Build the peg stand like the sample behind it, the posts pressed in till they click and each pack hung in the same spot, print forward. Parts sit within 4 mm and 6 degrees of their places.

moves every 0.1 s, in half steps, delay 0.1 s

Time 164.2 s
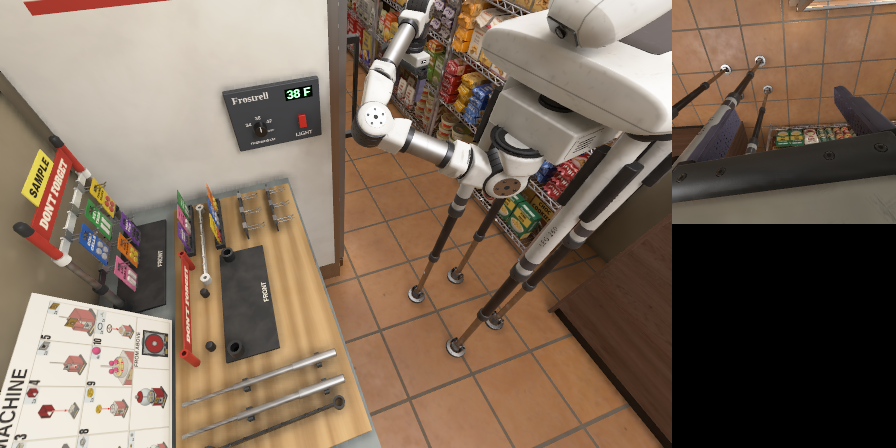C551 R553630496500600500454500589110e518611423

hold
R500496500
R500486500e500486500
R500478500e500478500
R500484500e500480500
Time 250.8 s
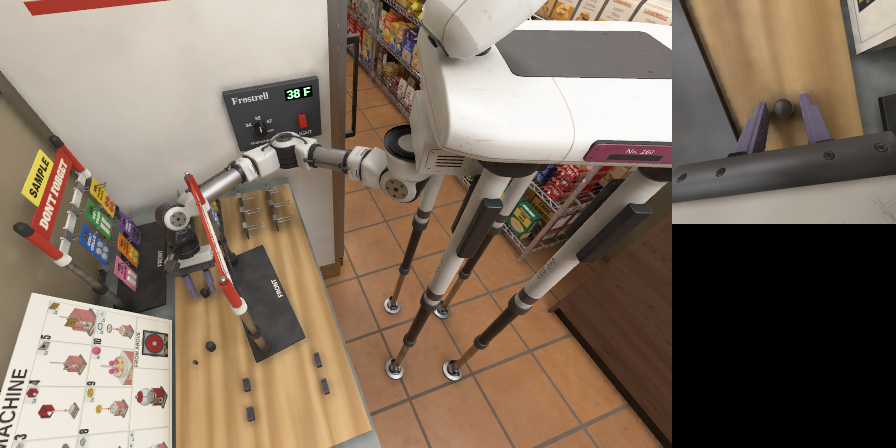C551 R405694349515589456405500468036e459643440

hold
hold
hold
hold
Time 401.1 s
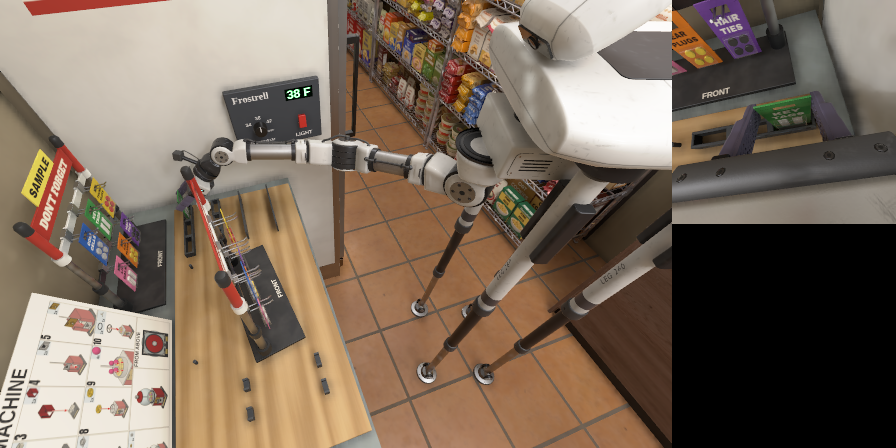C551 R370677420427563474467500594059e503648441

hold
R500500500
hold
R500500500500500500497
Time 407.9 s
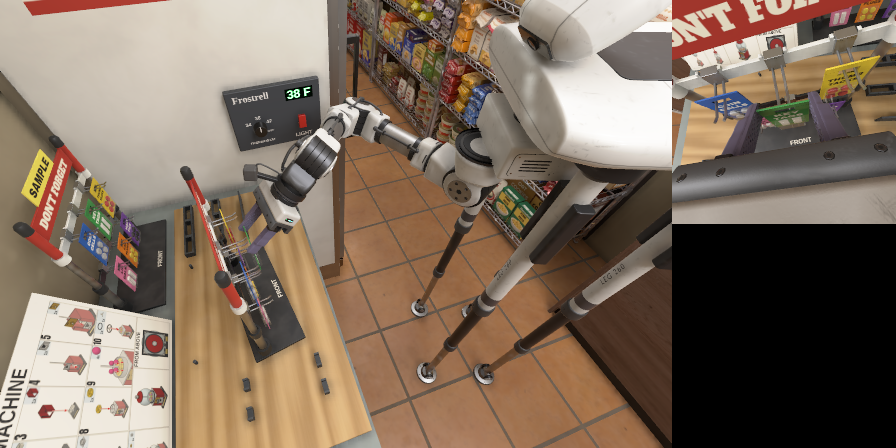C551 R448632350434567467455499589055e509623452

R489504496
R489504496
R491502494
R491500494
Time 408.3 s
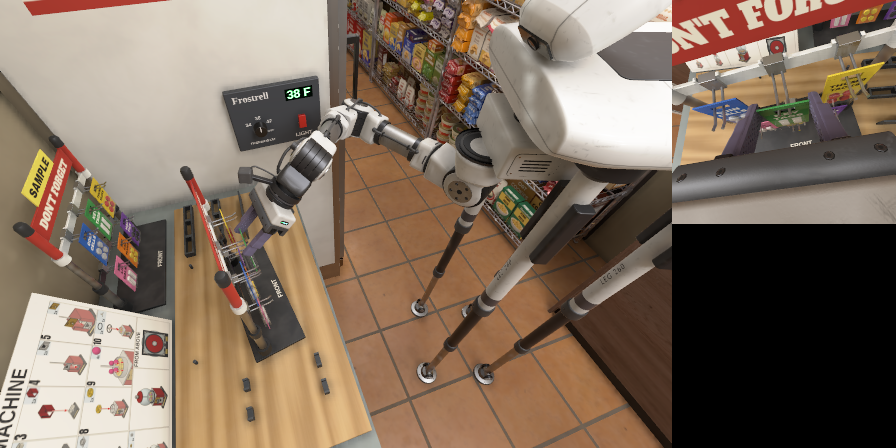C551 R446633349434567467455500589055e508624451

R491500494
R489500496
R489502496
R491502496e497492493
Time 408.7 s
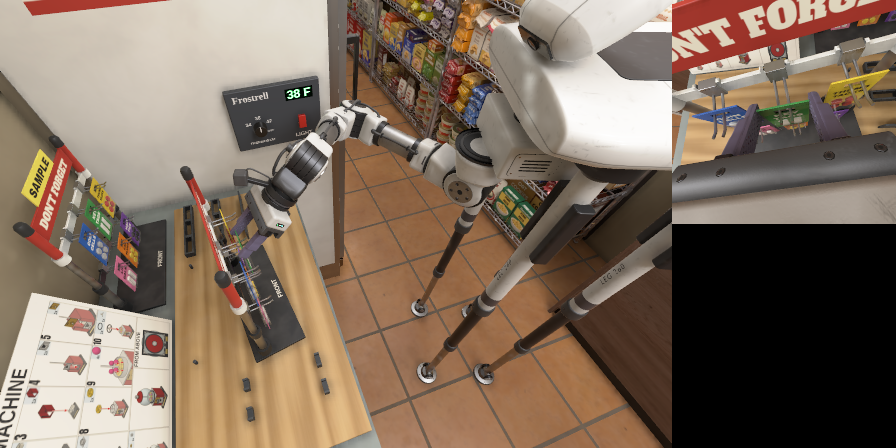C551 R444633348434567467455499589055e507624449

R491502494
R493502497
R494504497
hold
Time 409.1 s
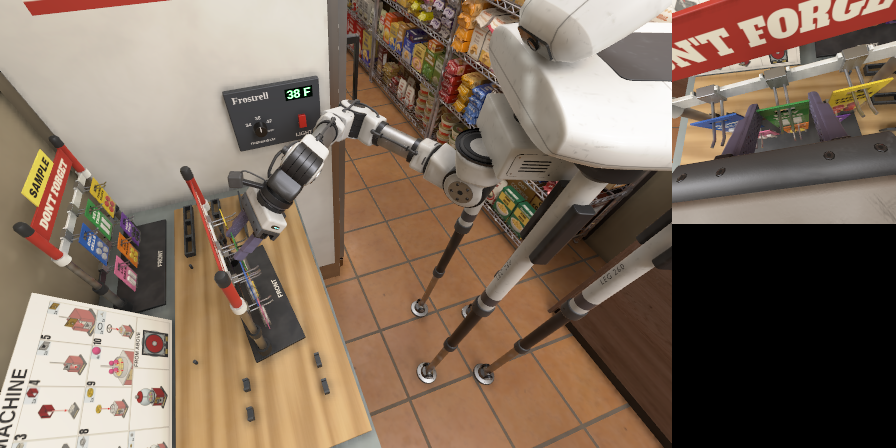C551 R442634347434567467455499589055e506623448

hold
hold
R500500500500500500511
hold
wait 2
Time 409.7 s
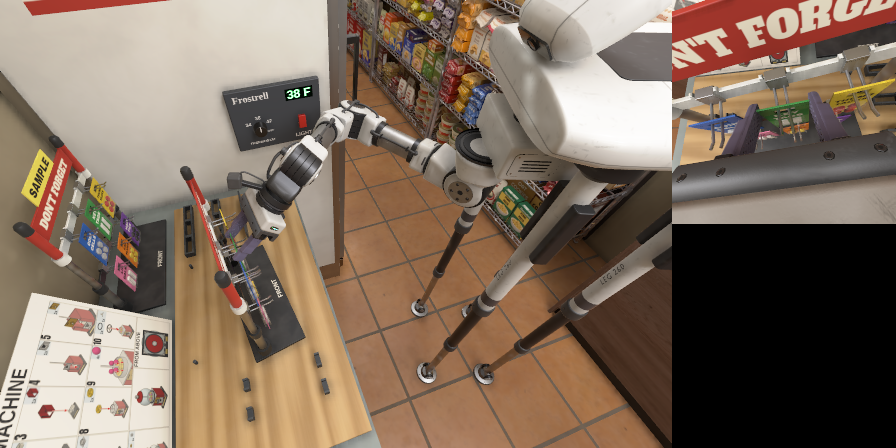C551 R442634347434567467455500589064e506623448

hold
hold
hold
hold
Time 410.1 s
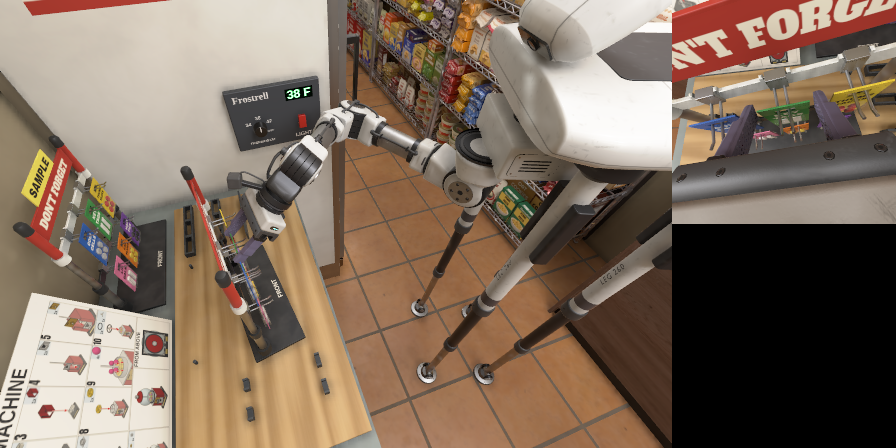C551 R442634347434567467455500589066e506623448

R515494509
R531490516
R548488526
R557494532
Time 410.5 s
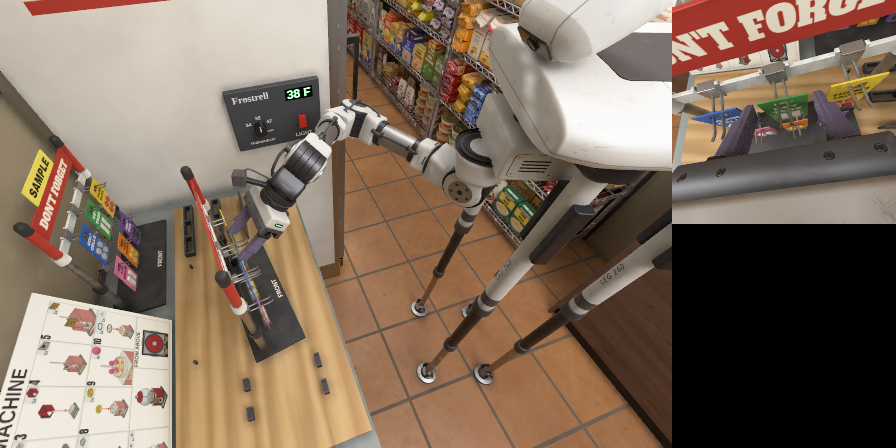C551 R445633348434567467455500589066e508623450

R559514532500498502500e537508542
R557530532e540522547
R555540531500498502500e539536542
R552542528497498504500e541542541
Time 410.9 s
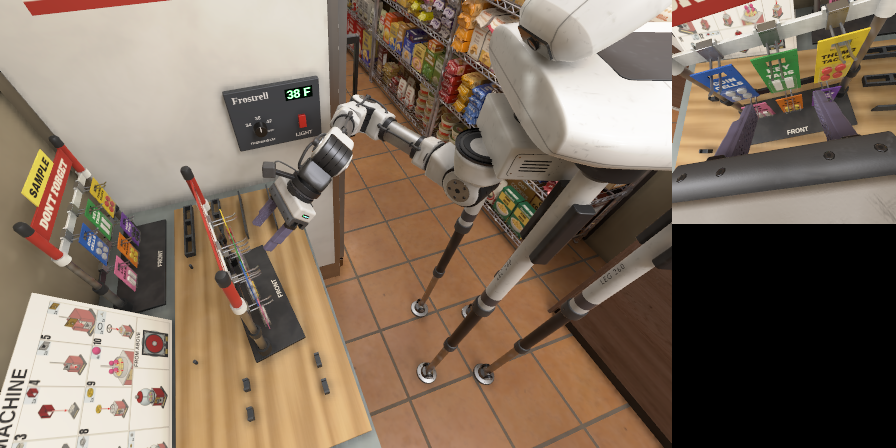C551 R457635355433566466454499589066e515626459

R542534523e535530531
R531526516500498502500
R515514507
hold
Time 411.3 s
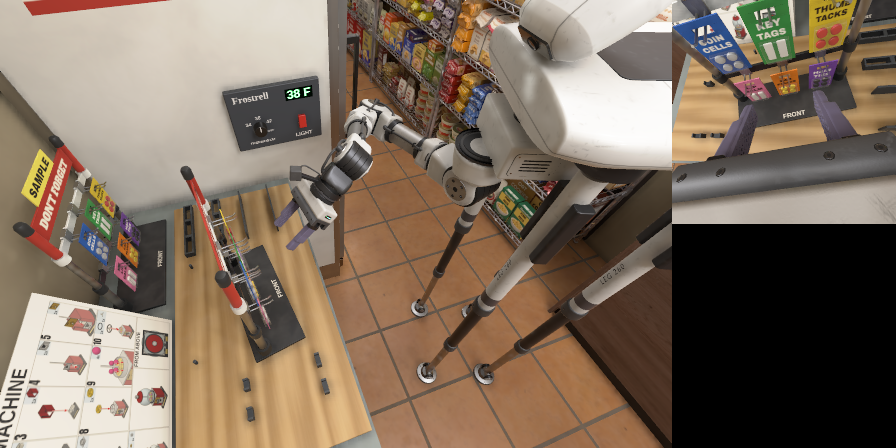C551 R467643360432564464453499588066e523634466

R500500500
hold
hold
hold
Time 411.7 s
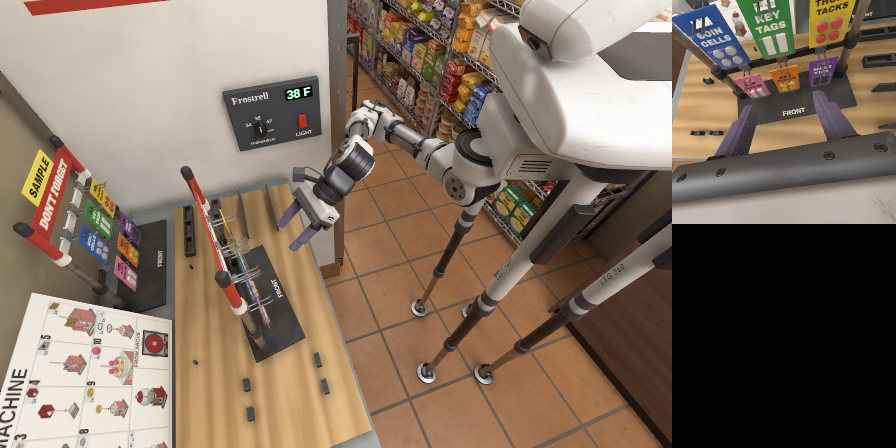C551 R467643360432564464453499588066e523634466

hold
hold
hold
hold
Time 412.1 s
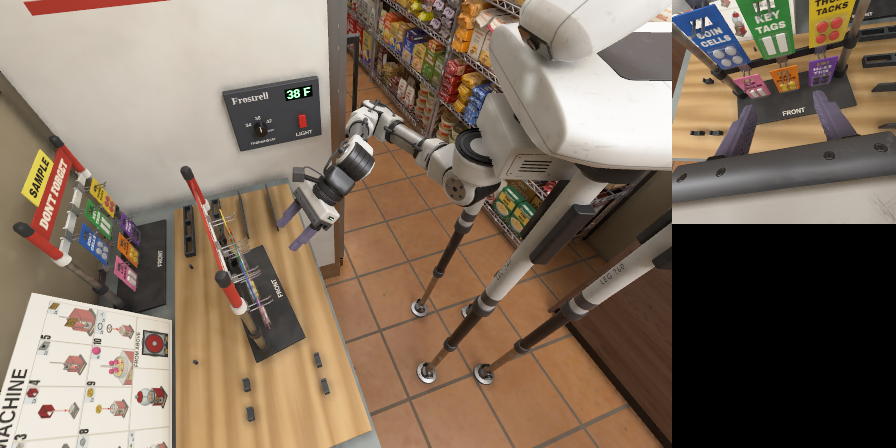C551 R467643360432564464453499588066e523634466

hold
hold
hold
hold
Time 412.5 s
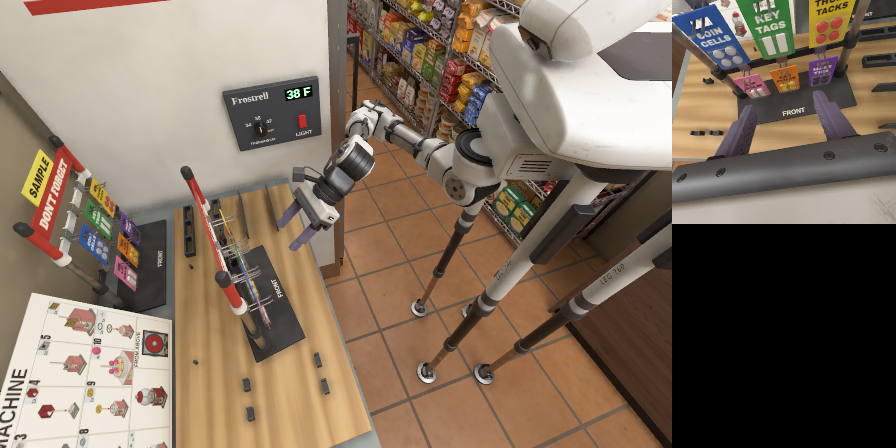C551 R467643360432564464453499588066e523633466

done
